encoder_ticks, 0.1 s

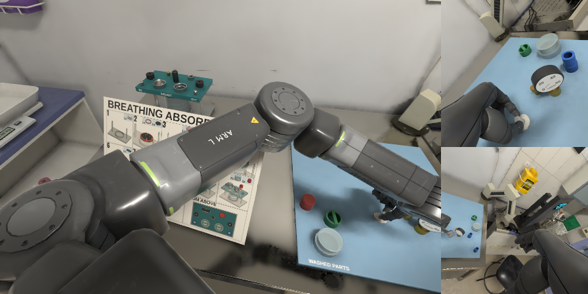R joints 122 65 -60 94 89 -115 28, 366 -388 483, 0 0 -100, 100 0 0, 96, tips 15 -12 123, 21 106 124, 4 106 125, -13 107 122, -28 104 102. L joints 90 -5 -109 70 57 -71 96, 538 -101 38, 0 0 -100, -99 -14 0, 0, tips 15 -36 124, 17 -58 126, 7 -44 64, -10 -41 57, -22 -41 52. Torso joints 377. Base. Head 41 45. Camera 54 50 549, 53 47 -71, 66 -75 0
3434,2786,1365,3118,3065,737,2371,96,15,-12,123,21,106,124,4,106,125,-13,107,122,-28,104,102,3067,1987,805,2846,2698,1238,3137,0,15,-36,124,17,-58,126,7,-44,64,-10,-41,57,-22,-41,52,377,0,0,2048,2517,2561

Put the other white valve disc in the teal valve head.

3434,2786,1365,3118,3065,737,2371,96,15,-12,123,21,106,124,4,106,125,-13,107,122,-28,104,102,3067,1987,806,2847,2698,1237,3137,0,16,-44,121,18,-49,123,7,-44,63,-10,-41,57,-21,-41,52,377,0,0,2048,2517,2561
